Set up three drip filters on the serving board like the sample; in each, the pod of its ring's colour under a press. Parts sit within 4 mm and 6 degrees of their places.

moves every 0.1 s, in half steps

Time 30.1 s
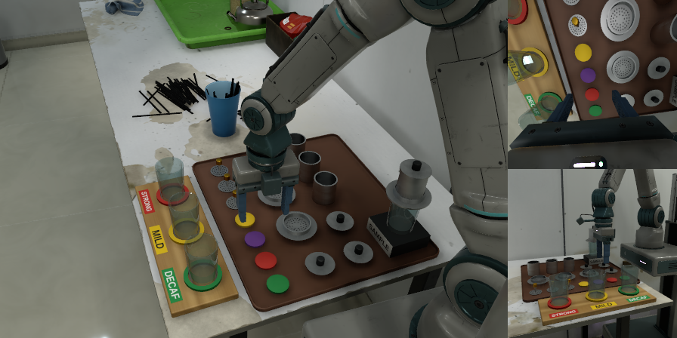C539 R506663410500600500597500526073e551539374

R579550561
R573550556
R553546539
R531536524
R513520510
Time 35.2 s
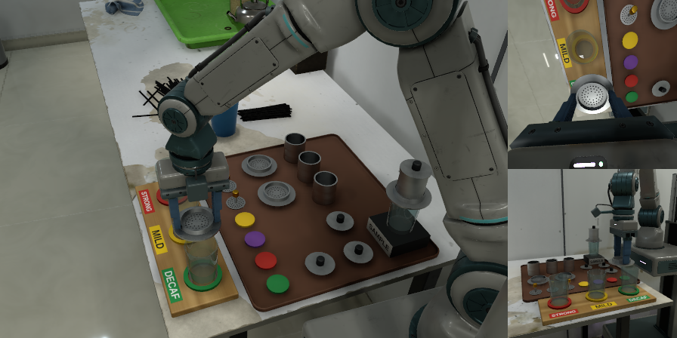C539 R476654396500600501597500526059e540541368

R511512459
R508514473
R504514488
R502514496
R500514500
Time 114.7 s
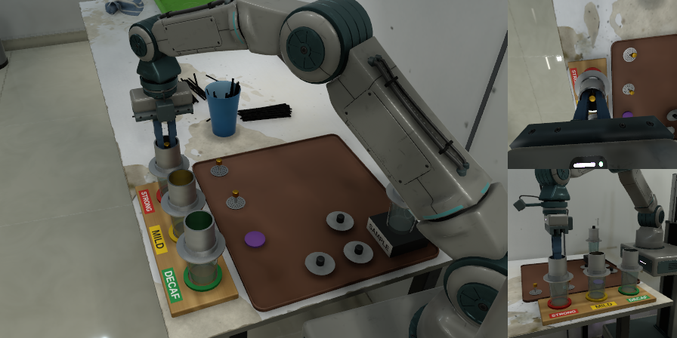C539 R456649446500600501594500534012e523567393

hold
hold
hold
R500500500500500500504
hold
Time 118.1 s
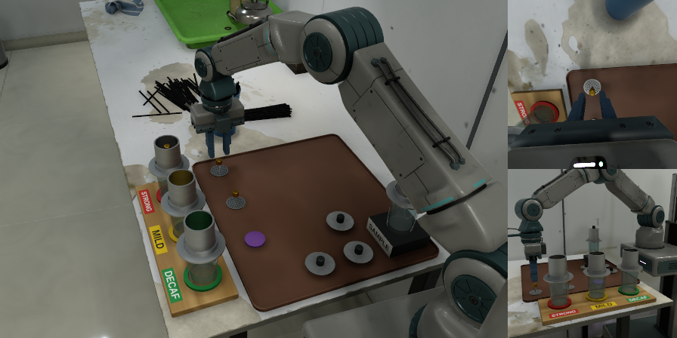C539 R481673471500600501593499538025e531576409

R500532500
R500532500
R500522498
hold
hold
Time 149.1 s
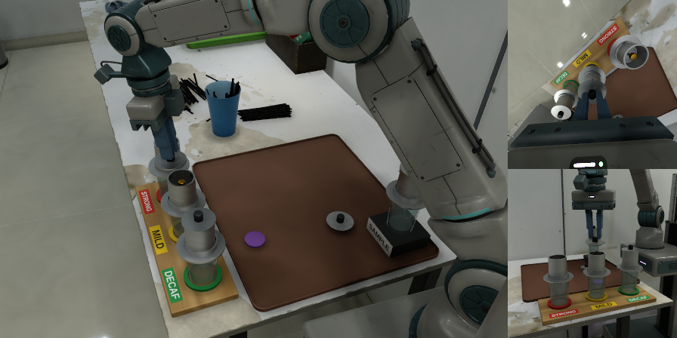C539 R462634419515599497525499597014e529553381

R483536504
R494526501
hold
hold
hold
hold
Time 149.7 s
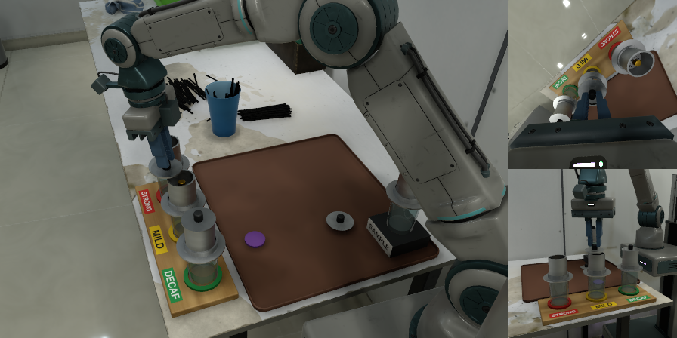C539 R461638419514599497525499597014e527555382

R519500496
R535502492
R537502491
R525502493
R512508498
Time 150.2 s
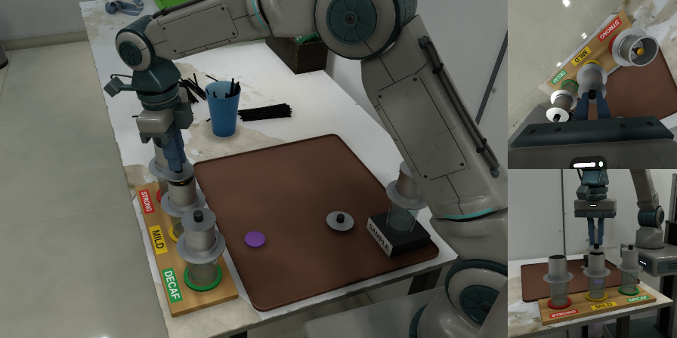C539 R467639417514599497525499597014e531551380

R506512501
R502514500
R500514500
R500510500
hold
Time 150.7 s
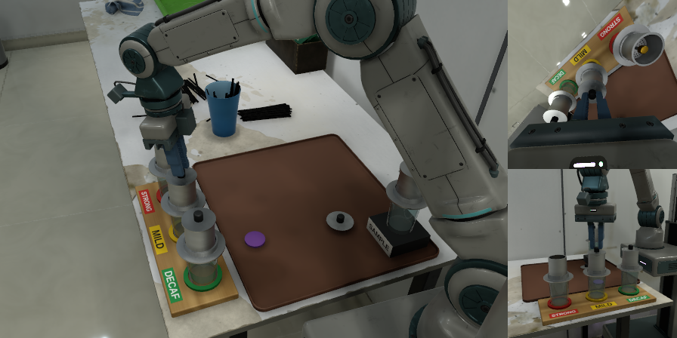C539 R467642417515599497525499597014e531552381

hold
hold
R500500500500500500512
hold
hold
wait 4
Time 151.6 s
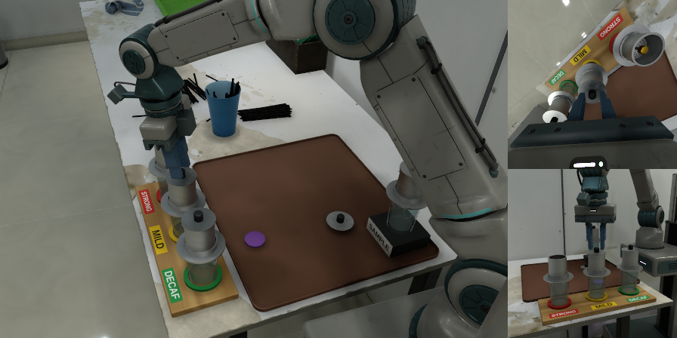C539 R467642417515599497525499597026e531552381

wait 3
R500494500
R500488500
R500480500
R502476500
R514470502500504500500
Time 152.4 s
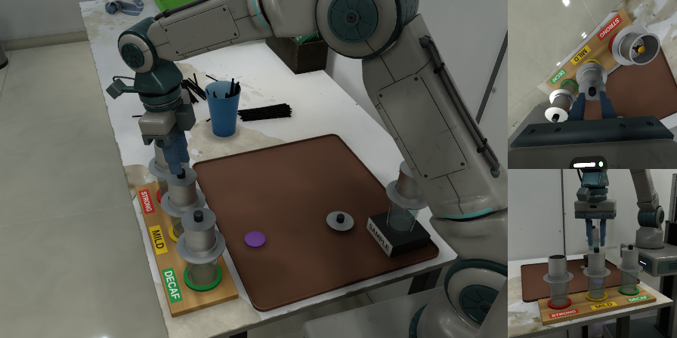C539 R467639417515599497525499597026e532551380

R530472504502510502500
R556490507501518504500
R579512510501524504503
R597534514503526504500
R605544515503526504500
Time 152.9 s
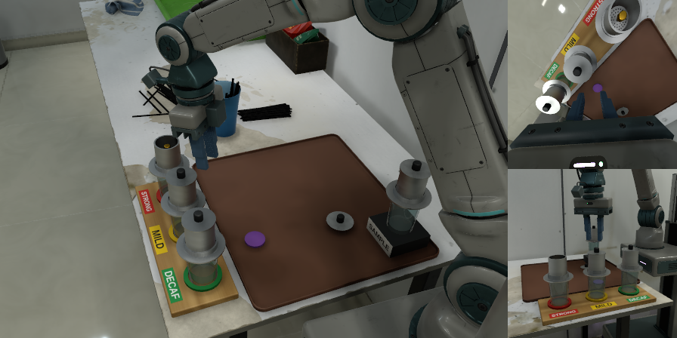C539 R482639419511599497540499592029e542544377

R609552514503526504500
R609554514503526504500
R607554514504526502500
R607552516502526502500
R607554516501526504500
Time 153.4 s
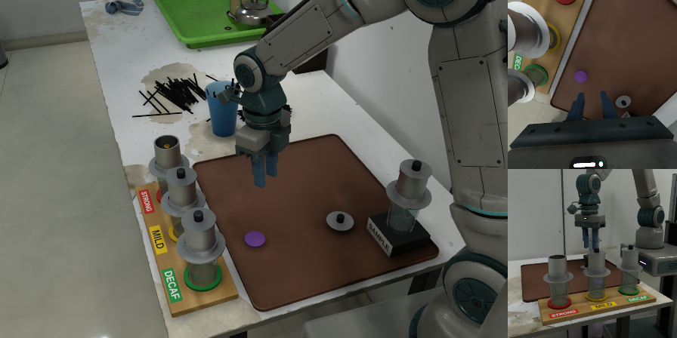C539 R510652423507600497560498580029e553539375

R607554516503526504500
R607554514503526504500
R607554516503526504500
R605558515503526504500
R597558514503526504500
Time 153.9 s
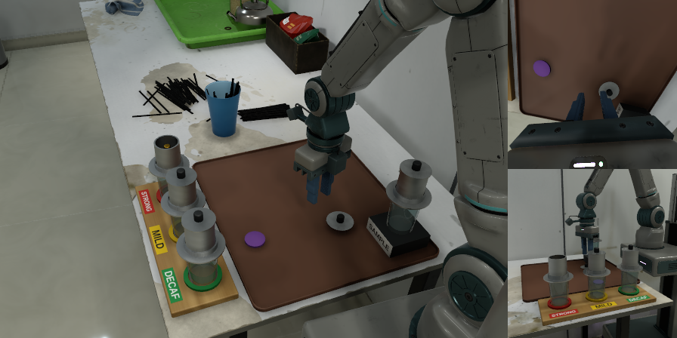C539 R537666426502600499577499564029e561538379

R571552509502522502500
R546542506502514500500
R520526503502506500500
hold
hold
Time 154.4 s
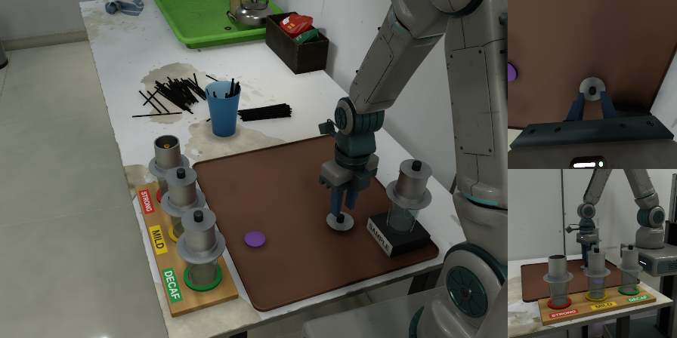C539 R548675428500600501583500555029e562541385

hold
hold
hold
R500512502
R500524502
R500534500
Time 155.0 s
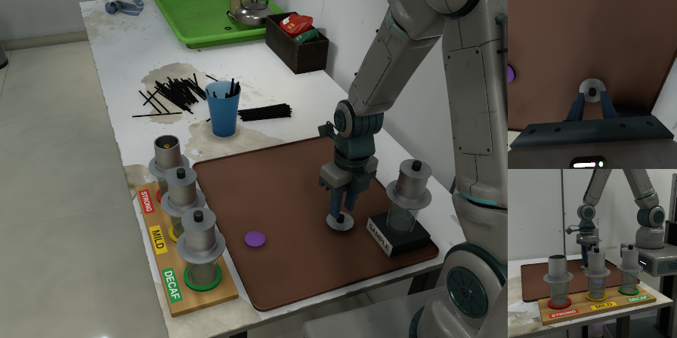C539 R547677428500600501583499555029e562542387

R500534500
R500522500
hold
hold
R500500498500502500484
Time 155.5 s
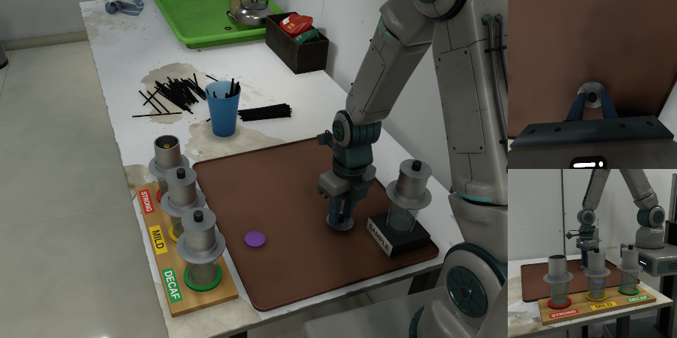C539 R547682428500600501583499555029e560544391

hold
hold
R500500500500500500497
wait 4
R500496500
R500492500
R502486500
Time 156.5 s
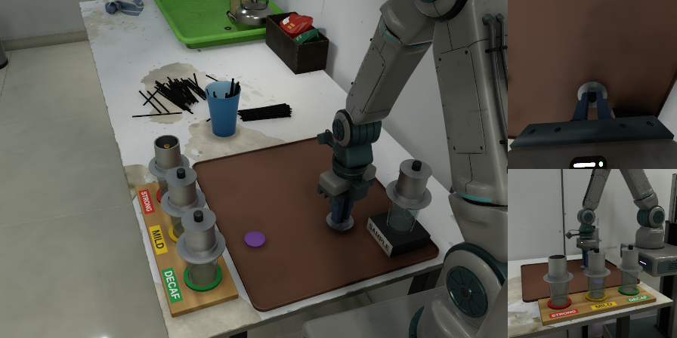C539 R547681428500600501584499555014e560544390

R500480502
R496466501
R490452503
R475442505
R461440509
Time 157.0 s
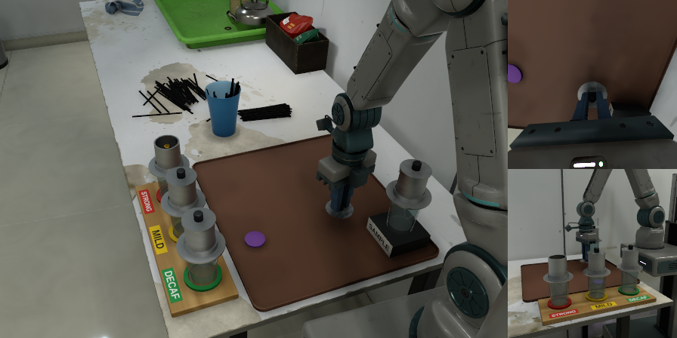C539 R545672428500600501584499555014e562540383

R442442513
R429446517
R415452521
R404456522
R398460523500498500500
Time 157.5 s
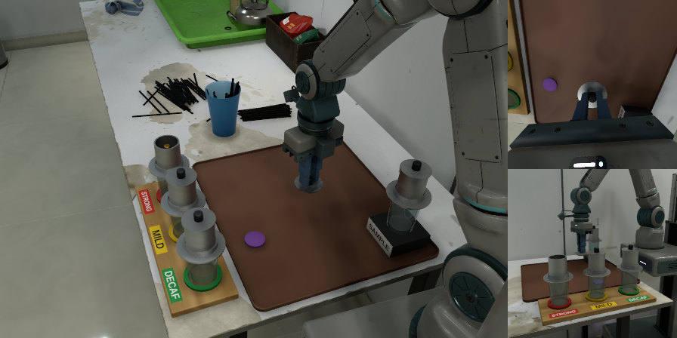C539 R527659433500600501584499555014e558539378

R396460523
R396462525
R396462525
R398462523
R398462523
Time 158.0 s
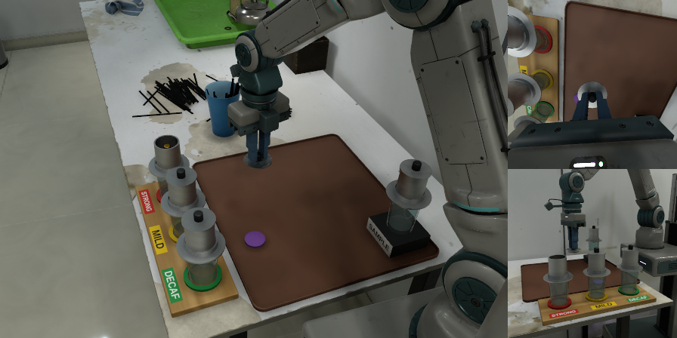C539 R500649439501600501583499555014e548543382

R398462525
R396462525
R396462525
R398462523
R398466525
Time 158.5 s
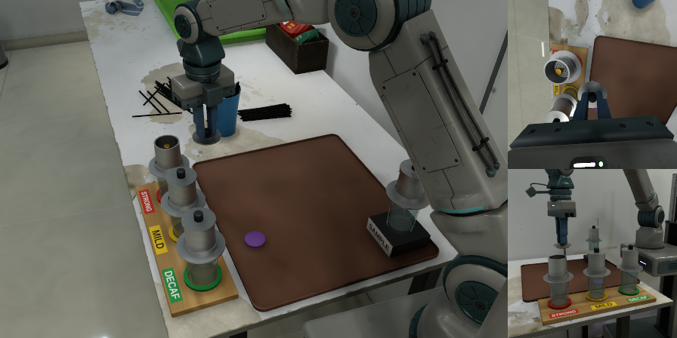C539 R477640445501600501583499555014e535553388

R400470525
R410482523
R427496519
R452512512
R473522509500500502500
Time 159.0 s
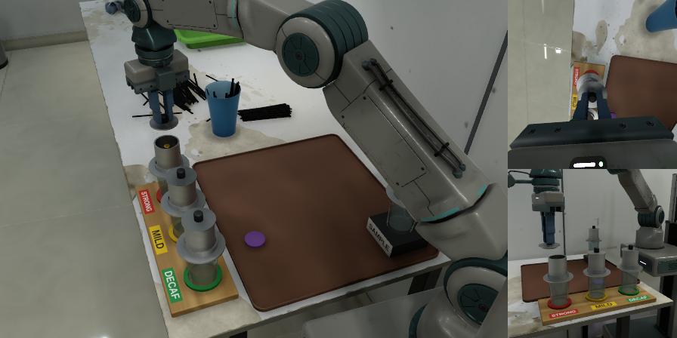C539 R455635450501600501583499555014e521569394

R488516502
R496506501
hold
hold
hold
R510504485
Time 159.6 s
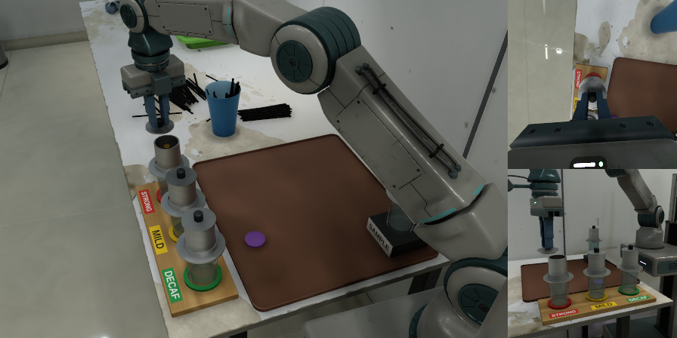C539 R452638451500600501583500555014e520571395

R520508470
R522510469
R515512480
R507516491
R502516496
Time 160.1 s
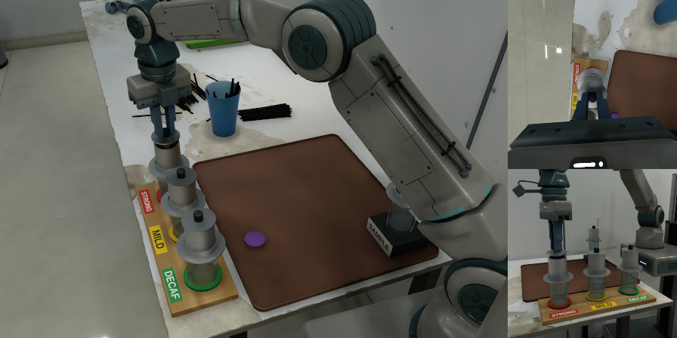C539 R456641446500600501583500555014e523565391

R500514500
R500514500
R500510500
hold
hold
hold
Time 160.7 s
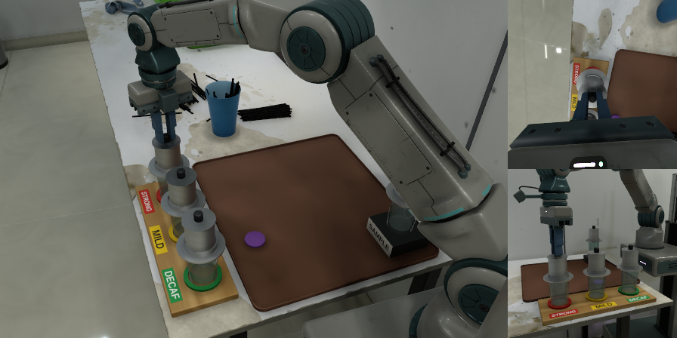C539 R456644445500600501583500555014e523565391

R502500500500500500511
hold
hold
hold
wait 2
R500494500
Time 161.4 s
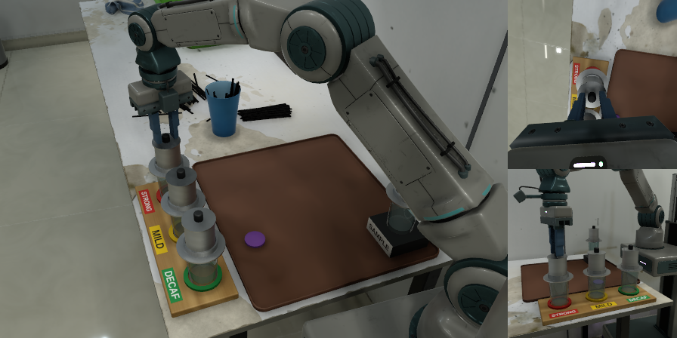C539 R456644446500600501583500555025e523565391

R500488500
R500482500
R500476500
R498458498
R497436496
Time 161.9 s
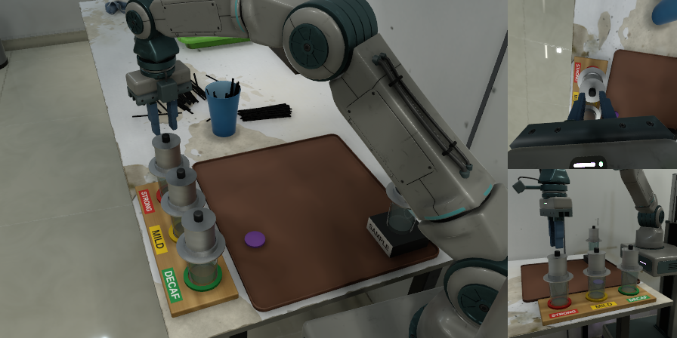C539 R456637445500600501583500555025e524564391

R493412491
R491402489500500500540
R491416489500500500540
R493442491500500500536
R497470496
